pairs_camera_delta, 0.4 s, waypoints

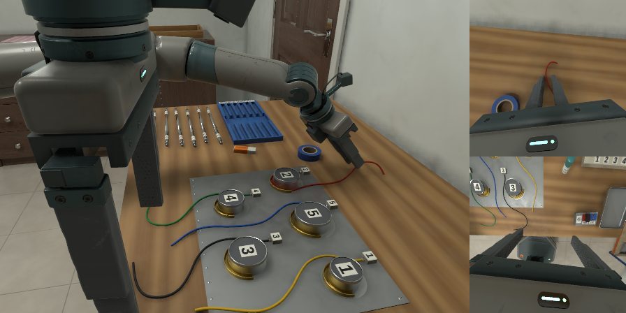R -86 77 281, -1 87 50, 8 50 -86, 128. L 292 8 771, 62 60 51, 37 35 -86, 21. Camera 1228, 1 -87 -50

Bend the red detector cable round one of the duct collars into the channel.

R: position x=-1 y=+0 z=-1 rotation rx=+0.0 ry=+0.1 rz=-0.1 | L: position x=-21 y=-49 z=-35 rotation rx=-0.1 ry=+0.0 rz=+0.0 grip=+37
